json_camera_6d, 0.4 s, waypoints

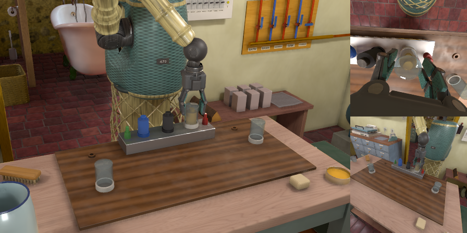R 66 -30 1483, -3 91 42, 98 -5 18, 63. Camera 731, 3 -91 -42
{"arm": {"position": [0.066, -0.030, 1.483], "rotation": [-0.184, -0.416, 0.890, 0.982, -0.051, 0.179], "gripper": 0.063}}

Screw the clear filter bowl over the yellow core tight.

{"arm": {"position": [0.065, -0.029, 1.482], "rotation": [-0.847, -0.242, 0.473, 0.531, -0.344, 0.774], "gripper": 0.063}}
